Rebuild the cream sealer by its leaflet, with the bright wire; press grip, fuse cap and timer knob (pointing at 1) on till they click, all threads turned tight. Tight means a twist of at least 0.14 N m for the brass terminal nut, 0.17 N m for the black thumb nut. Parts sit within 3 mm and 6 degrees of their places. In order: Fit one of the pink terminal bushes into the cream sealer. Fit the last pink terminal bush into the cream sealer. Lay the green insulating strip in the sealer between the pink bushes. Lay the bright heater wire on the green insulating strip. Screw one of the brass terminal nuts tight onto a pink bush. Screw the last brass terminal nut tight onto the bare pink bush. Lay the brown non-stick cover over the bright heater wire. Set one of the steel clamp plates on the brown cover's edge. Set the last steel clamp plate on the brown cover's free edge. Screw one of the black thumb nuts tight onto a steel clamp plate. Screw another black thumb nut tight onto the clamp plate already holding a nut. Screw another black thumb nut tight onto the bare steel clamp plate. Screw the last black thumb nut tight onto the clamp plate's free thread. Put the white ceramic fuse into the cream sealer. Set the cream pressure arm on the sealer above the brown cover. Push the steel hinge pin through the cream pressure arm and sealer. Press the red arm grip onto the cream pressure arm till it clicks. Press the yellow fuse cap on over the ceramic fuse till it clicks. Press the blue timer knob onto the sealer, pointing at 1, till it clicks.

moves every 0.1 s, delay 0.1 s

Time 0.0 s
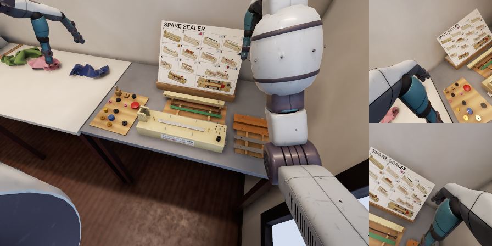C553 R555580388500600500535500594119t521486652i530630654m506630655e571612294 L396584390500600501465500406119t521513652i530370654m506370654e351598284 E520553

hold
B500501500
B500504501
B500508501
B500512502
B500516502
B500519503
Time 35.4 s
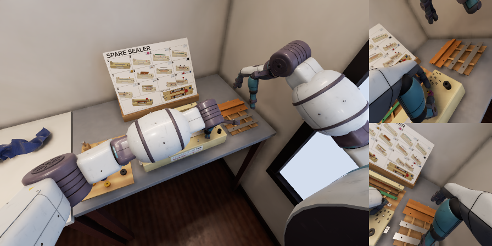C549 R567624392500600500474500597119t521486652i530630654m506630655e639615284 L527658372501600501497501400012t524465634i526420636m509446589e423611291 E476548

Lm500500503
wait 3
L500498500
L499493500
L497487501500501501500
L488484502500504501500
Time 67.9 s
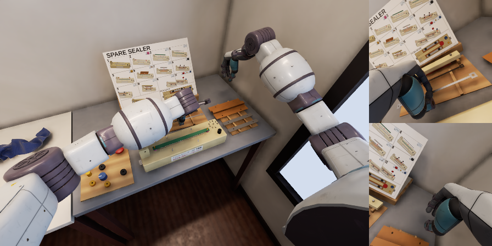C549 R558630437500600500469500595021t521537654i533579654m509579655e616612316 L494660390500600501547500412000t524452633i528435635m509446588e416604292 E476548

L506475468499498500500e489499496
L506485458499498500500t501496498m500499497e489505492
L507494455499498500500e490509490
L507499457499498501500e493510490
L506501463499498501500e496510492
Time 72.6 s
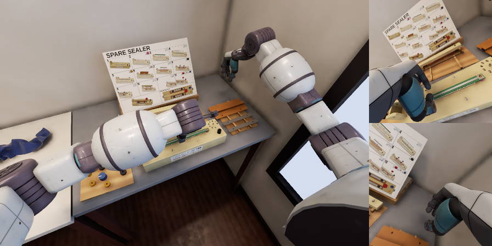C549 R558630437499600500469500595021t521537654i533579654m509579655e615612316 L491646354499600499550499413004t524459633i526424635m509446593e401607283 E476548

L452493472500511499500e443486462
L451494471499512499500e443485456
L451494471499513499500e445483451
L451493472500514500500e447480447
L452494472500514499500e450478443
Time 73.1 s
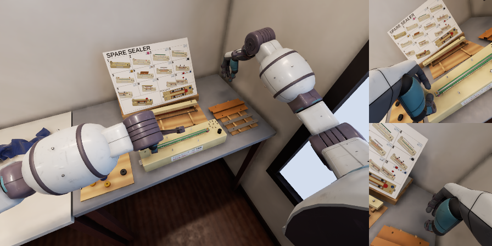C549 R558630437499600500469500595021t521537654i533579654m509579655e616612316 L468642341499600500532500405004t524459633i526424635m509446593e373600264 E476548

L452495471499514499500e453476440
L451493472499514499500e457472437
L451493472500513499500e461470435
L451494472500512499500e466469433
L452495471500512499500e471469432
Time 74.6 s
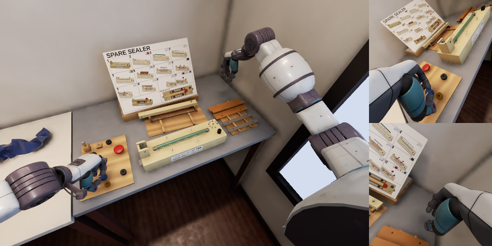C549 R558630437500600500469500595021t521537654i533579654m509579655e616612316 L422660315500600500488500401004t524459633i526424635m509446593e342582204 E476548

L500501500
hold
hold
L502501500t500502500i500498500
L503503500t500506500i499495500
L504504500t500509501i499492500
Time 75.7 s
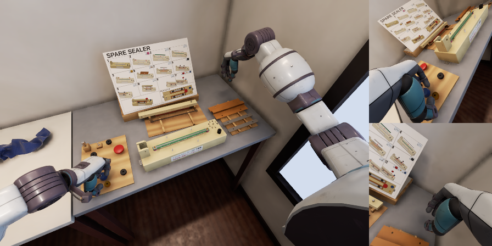C549 R558630437500600500469500595021t521537654i533579654m509579655e616612316 L424663314500600500488500401016t524468633i525416635m509446593e343585205 E476548

L502517500
L500514500500500501500
L500510500
L500508499
L500504500
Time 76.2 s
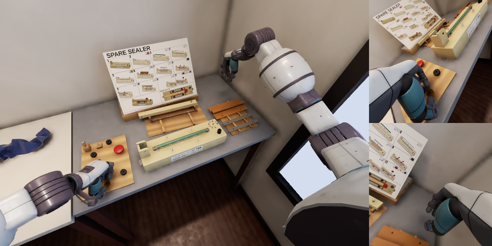C549 R558630437500600500469500595021t521537654i533579654m509579655e616612316 L425670314500600500487500401017t524468633i525416635m509446593e345589205 E476548

hold
hold
hold
Lt500497500i500504500
Lt501495500i501505500
Li501505500
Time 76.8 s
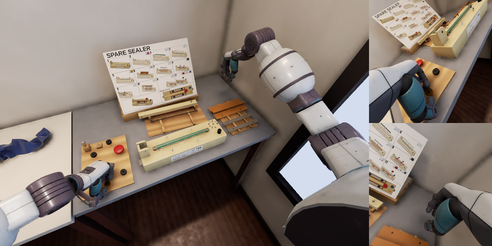C549 R558630437500600500469500595021t521537654i533579654m509579655e616612316 L425671314500600500487500401014t524467633i526418636m509446593e345589205 E476548

Lt500497500i501505500
Li501505500
Lt499499500i500505500
Lt500502499i500501499
Lt500499498i500502498m500500498
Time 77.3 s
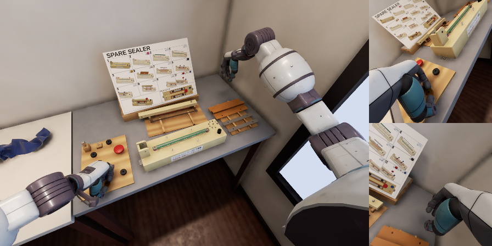C549 R558630437500600500469500595021t521537654i533579654m509579655e616612316 L425671314500600500487500401008t524463634i527424636m509446593e345589205 E476548

Lt501497498i501502498m500501496
hold
L500498500t501497499i501503499m500500496
L500493500t500497500i500504499m500500496
L500486500m500500496
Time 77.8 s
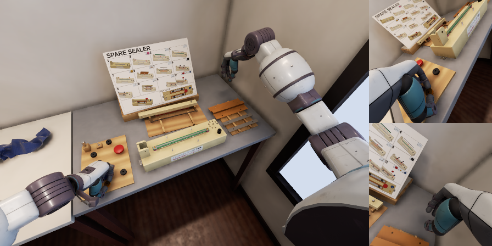C549 R558630437500600500469500595021t521537654i533579654m509579655e616612316 L425671314500600500487500401007t524463632i527425635m509447588e345589205 E476548

L501480500t500496499m500500496e496489502
L503474500i501504499m500500496
L505468501t501495499m500500496
L512465502
L523466504m500499498
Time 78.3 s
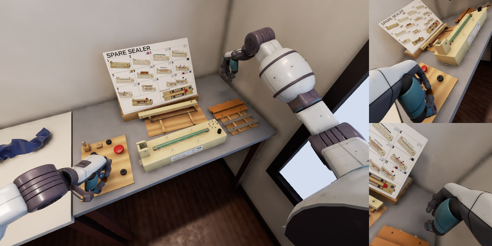C549 R558630437500600500469500595021t521537654i533579654m509579655e616612316 L426660314500600501487501401006t524463633i527425635m509447582e343584206 E476548

L537472506e506505532
L547481508499499500500e511513543
L552490509m500498498e517521549
L555497509500499500500e522527551
L555499509500499500500e527528551
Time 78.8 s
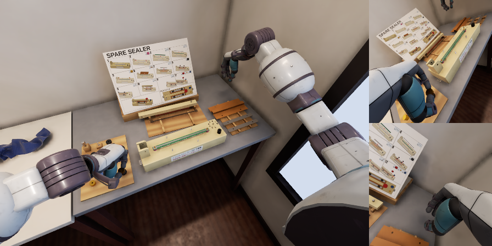C549 R558631437500600500470500595021t521537654i533579654m509579655e616612316 L447648317500600500489500401007t524462633i527425635m509445579e347588222 E476548

L554500508e531527551
L554500509500499501500e534525550
L554502511500498501500e538524550
L554500516e541521549
L552501519500499500500e542519547
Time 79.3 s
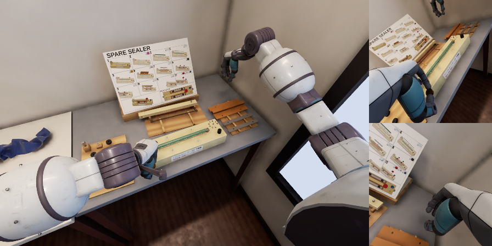C549 R558630437500600500470500595021t521537654i533579654m509579655e616612316 L474648322500600500491500400008t524462633i527425635m509444578e363601247 E476548

L549501525500499500500e543515545
L545500530501498500500e543511543
L542499535e542506540
L539501538e541504536
L536500542500499500500e540501534
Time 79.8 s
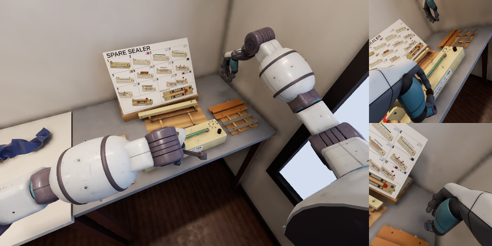C549 R558630437500600500470500595021t521537654i533579654m509579655e616612316 L495649334500600500494500400008t524462633i527425635m509444578e385608269 E476548

L535499543501498500500e540499531
L534500543e539498529
L534500542e538497527
L531501539501499499500e536497524
L528500536e534496520
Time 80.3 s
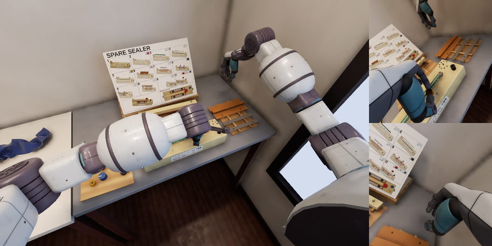C549 R558630437500600500470500595021t521537654i533579654m509579655e616612316 L514649355499600500496500400008t524462633i527425635m509444578e406607285 E476548

L523501531e529496515
L519501526e525497512
L514503519e518499508
L509505513e512500505
L505505508
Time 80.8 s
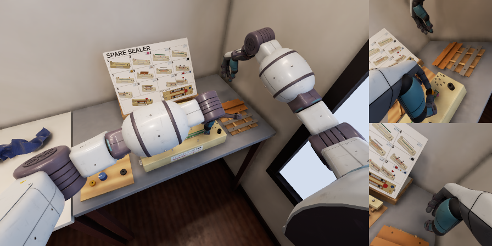C549 R558630437500600500469500595021t521537654i533579654m509579655e615612316 L526650370500600500496500400008t524462633i527425635m509444578e420606293 E476548

hold
hold
hold
L500500500500499500500
hold
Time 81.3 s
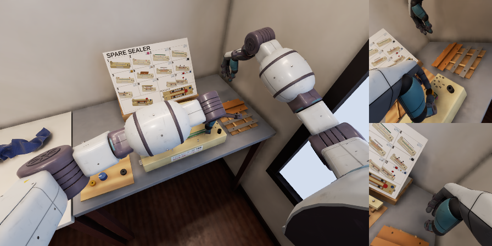C549 R558630437500600500469500595021t521537654i533579654m509579655e616612316 L527651372500600500496500400008t524462633i527425635m509444578e422606294 E476548

L500501500
hold
L499502500
L499502500
L500503500
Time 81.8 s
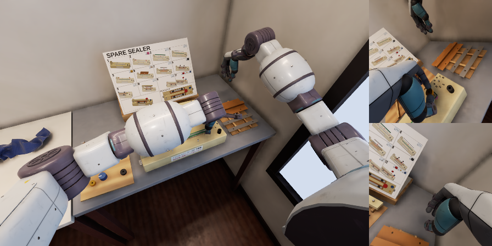C549 R558630437500600500469500595021t521537654i533579654m509579655e616612316 L527651372500600500497500400008t524462633i527425635m509444578e422606293 E476548

L500503500
L500503500
L500503500
L500503500
L500503500
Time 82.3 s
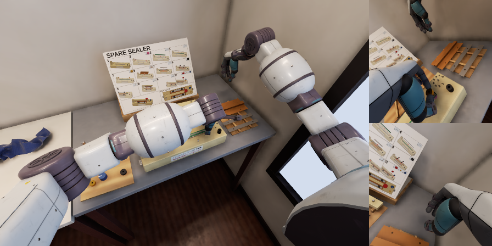C549 R558630437500600500469500595021t521537654i533579654m509579655e616612316 L527653371500600500497500400008t524462633i527425635m509444578e422607293 E476548

L500503500
L500503500
L500503500
hold
L500502500
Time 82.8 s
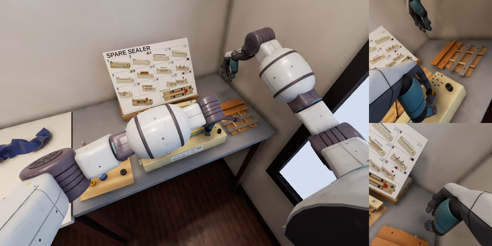C549 R558630437500600500469500595021t521537654i533579654m509579655e616612316 L527654371500600500497500400008t524463633i527425635m509444578e422608293 E476548

L500503500
hold
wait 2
L495501500t501498499i500502499
L491501499t500500501i500501500
L487501493t500501500i500499500
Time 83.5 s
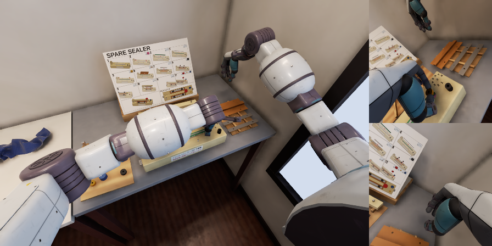C549 R558630437500600500469500595021t521537654i533579654m509579655e616612316 L526654371500600500497500400008t525462633i527425635m509444578e422608292 E476548

L491500487
L511499488t500502500i500499500e504501501
L531500496t500502500i500500499e523500509
L532500510t500503500i501501498e528496512
L518501520t500501500i502506497e516488513
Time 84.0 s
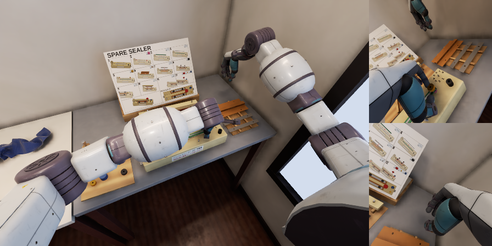C549 R559630437500600500469500595021t521537654i533579654m509579655e617612316 L528654369500600501498501400014t525464633i525416638m509444578e423608292 E476548

L486498520i500501499m500501503e490484506
L466499508i499499500m500502508e472491496
L468500489t498499500i499498500m500502509e469501488
L482501480t494496498e479505489
L514501481t497497498m500500504e505505498
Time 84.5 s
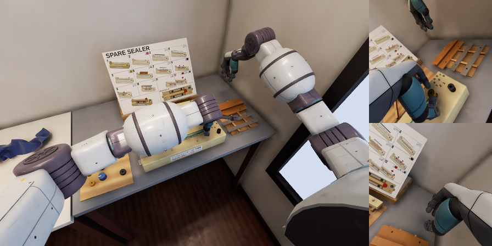C549 R558630437499600500469500595021t521537654i533579654m509579655e615612316 L525655373499600500497500400015t529468635i526420635m509446584e418605293 E476548

L534502493m500500504e525504507
L532500511e529498512
L516501521t501500501i501506499e517488513
L484499520i500502500m500499501e491485506
L465498508m500499502e472490496
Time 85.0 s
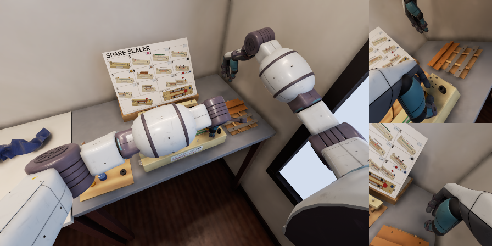C549 R558631437499600500470500595021t521537654i533579654m509579655e615612316 L531655372500600500497500400011t524464633i526419635m509446591e425604296 E476548

L468500489t498499499e469501489
L483500480t494495498e479504489
L516501481e505505498
L534501493t500499500e525503507
L532500511e529499512
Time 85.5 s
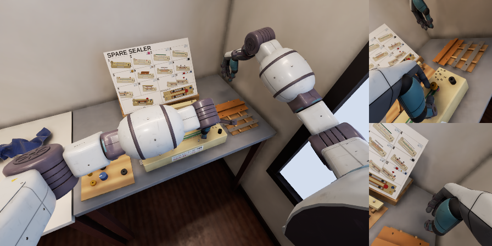C549 R559630437500600500469500595021t521537654i533579654m509579655e616612316 L523655369500600501497501400012t524465633i526420635m509445593e418603293 E476548

L515500521i501506498e519496509
L484499521e493494501
L465499508i500500499e474496493
L468501489e470502488
L483501480t494494498i500499500e479505489
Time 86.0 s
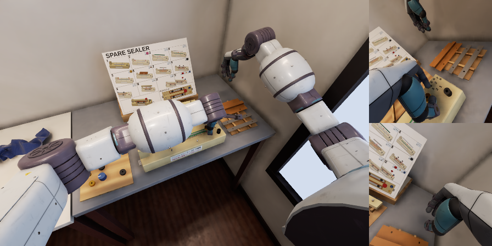C549 R558630437499600500470499595021t521537654i533579654m509579655e615612316 L528655374500600500497500400014t529467634i526420635m509445593e421602296 E476548

L515500481e505506498
L534501492t500499500e525504507
L532500511t501500500i500501500e529498512
L516501521t501501500e519495510
L484499521e493494501
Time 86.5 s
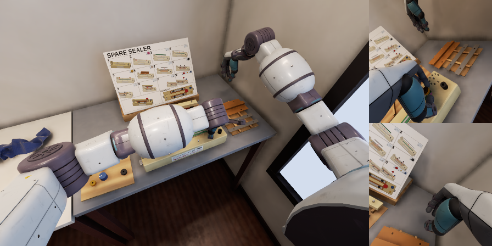C549 R558630437500600500469500595021t521537654i533579654m509579655e616612316 L530655368501600500497500400013t524464633i525415636m509445593e424604295 E476548

L465499508e474497492
L468500489e470502488
L483501480t494494498e479505489
L515501481e505506499
L534500493t500499500e525503507
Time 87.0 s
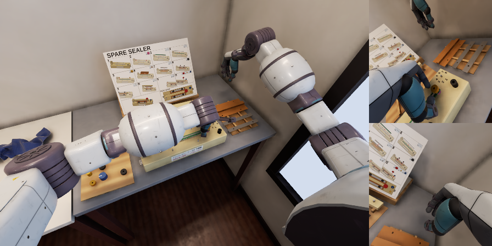C549 R559630437500600500469500595021t521537654i533579654m509579655e616612316 L523655370500600501497501400013t524465633i526419635m509445593e417603293 E476548

L532500511e529498511
L515500521i501506498e519495509
L484499520e493494501
L465499508i500501500e474497493
L468500490i500499500e470502488
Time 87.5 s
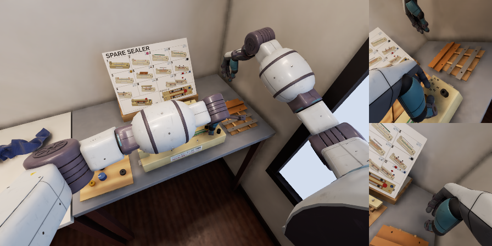C549 R558631437499600500470500595021t521537654i533579654m509579655e615612316 L529655374500600500497500400012t526465634i526420635m509445593e423602296 E476548

L483501480t495494498i500499500e479505489
L515501481e505505499
L534501493t500499499e525503508
L532499511i500501500e529498512
L515500521t500501500i501506499e519495509
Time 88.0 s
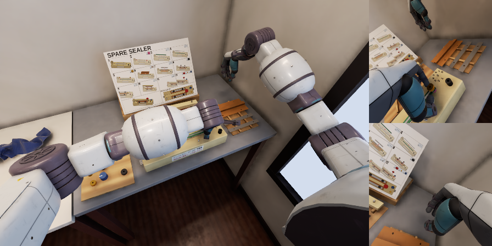C549 R559630437500600500469500595021t521537654i533579654m509579655e616612316 L528655368500600501498501400014t524464633i525414636m509445593e421604294 E476548

L484499521e493494501
L465499508e474497492
L468501489i500499500e470502488
L483501480t495494498i500499500e479505489
L515501481e505506499
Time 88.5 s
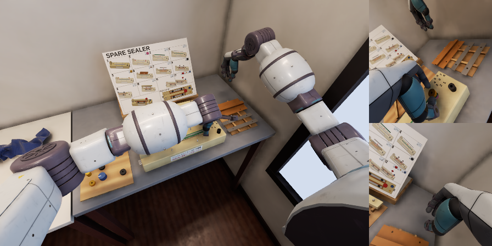C549 R558630437499600500469500595021t521537654i533579654m509579655e615612316 L523655373499600501497501400014t525467634i526420635m509445593e418603295 E476548

L534501493t500499500e525504507
L532499511e529498512
L515500521i501506498e519495509
L484500520e493494501
L466499509i500501500e475496493
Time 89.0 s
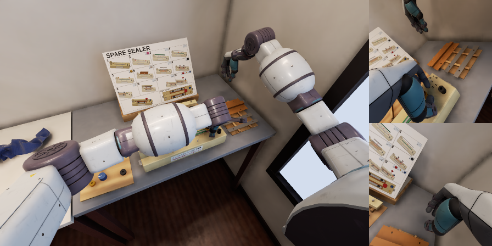C549 R558631437499600500470500595021t521537654i533579654m509579655e615612316 L531655372500600500497500400012t524464633i526419635m509445593e424603296 E476548

L472500496e476500491
L487500493t495495498
L503500493t498496498
Lt500499500
L503500499
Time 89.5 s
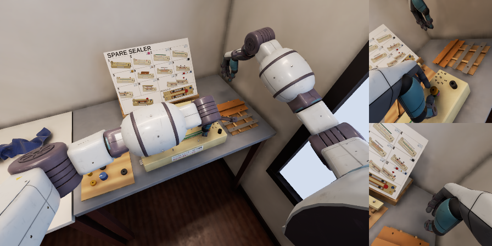C549 R558630437500600500469500595021t521537654i533579654m509579655e616612316 L524655372500600501497501400012t524465633i526420635m509445593e419603294 E476548

hold
hold
hold
L495501496
L495500491
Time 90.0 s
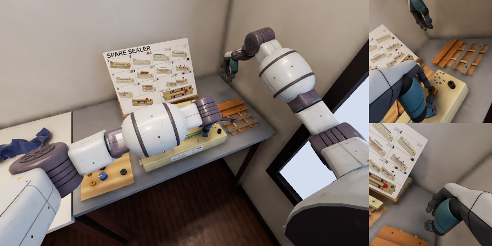C549 R558630437500600500469500595021t521537654i533579654m509579655e616612316 L525655371500600500497500400011t524464634i526420635m509445593e419603294 E476548

L511500491
L529500497e523501508
L529500509e526498511
L514500517500501500500e514495508
L485500516e491496500
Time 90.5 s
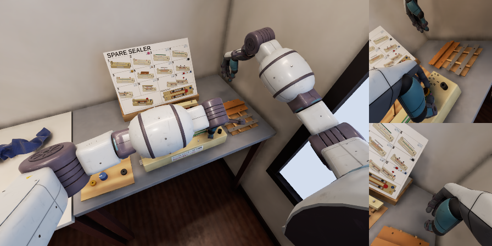C549 R558630437500600500469500595021t521537654i533579654m509579655e616612316 L531655370500600500497500400012t524464634i526419636m509445593e424604295 E476548

L466500506e473497492
L468500491
L484499485t496496498
L516501485
L534502495e526503508
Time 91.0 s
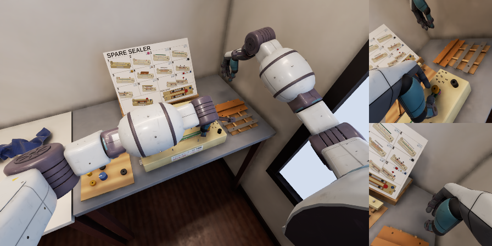C549 R559630437500600500469499595021t521537654i533579654m509579655e616612316 L523655371500600501497501400012t524465634i526420635m509445593e417603293 E476548

L531500509e527497512
L513500516
L483499515
L465499506
L469500492
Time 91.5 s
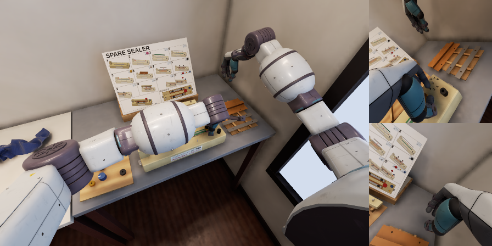C549 R558630437499600500469500595021t521537654i533579654m509579655e615612316 L529655373500600500496500400012t525465633i526419635m509445593e423603296 E476548

L485500485e482501492
L517501485e507502501
L534500495e526501509
L531500508e529500511
L513500516e516497508
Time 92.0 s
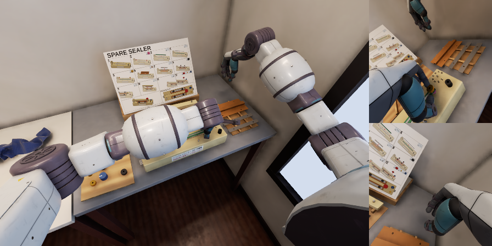C549 R558630437500600500469500595021t521537654i533579654m509579655e616612316 L528655369501600501497501400013t524464633i525416636m509445593e421604294 E476548

L483500516e492495500
L465499506e474497492
L469500492t499499500e472501489
L485500485e483504491
L517502485e508505500
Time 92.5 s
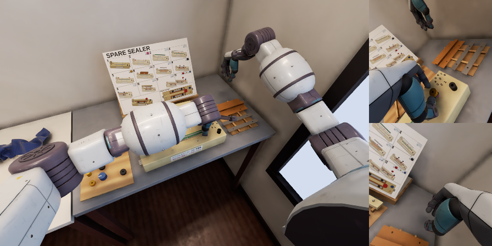C549 R558630437499600500469500595021t521537654i533579654m509579655e615612316 L524655373500600501497501400015t525467634i526420635m509445593e417603294 E476548

L534501494e526503508
L531500508e528499511
L514500516e516496508
L484499516e492495500
L465499506e474497492
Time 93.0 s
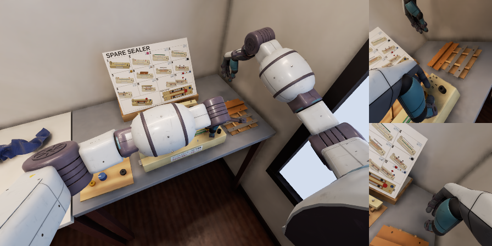C549 R558631437499600500470500595021t521537654i533579654m509579655e615612316 L531655372500600500497500400012t524464633i526419636m509445593e424604296 E476548

L469500492e471502488
L485500485t496496498e483504491
L517501485e508505500
L534501494e526503508
L531500508e528499511
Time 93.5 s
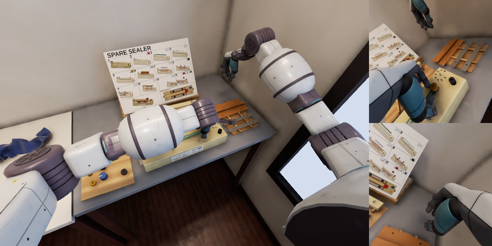C549 R559630437500600500469500595021t521537654i533579654m509579655e616612316 L525655369501600501497501400012t524464633i526419636m509445593e418604293 E476548

L513501516e516496508
L483499516e492495500
L465499506e474497492
L469500492e471501489
L485501485e483504492
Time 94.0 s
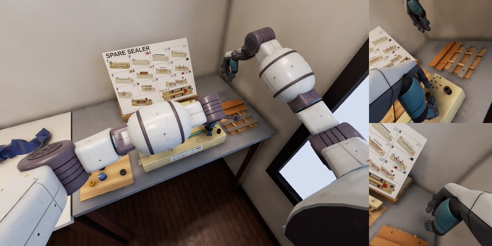C549 R558630437499600500469500595021t521537654i533579654m509579655e615612316 L526655373500600500496500400016t527468634i526419635m509445593e420603295 E476548

L517501485e508505500
L535501494e526504508
L531499509e528498511
L513500516e516496508
L483499516e491495500
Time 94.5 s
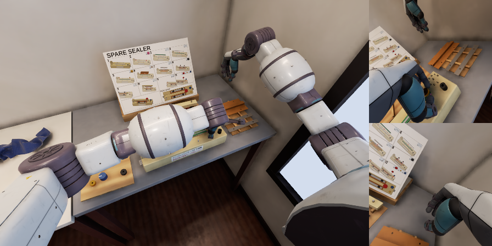C549 R558630437500600500469500595021t521537654i533579654m509579655e615612316 L531655370500600500496500400012t524464633i526419636m509445593e424604295 E476548

L467500506500499499500e476498493
L478502496500493500500
L498502493501485500500
L514502492500471500500e537515503
L509502496500460501500e542503510
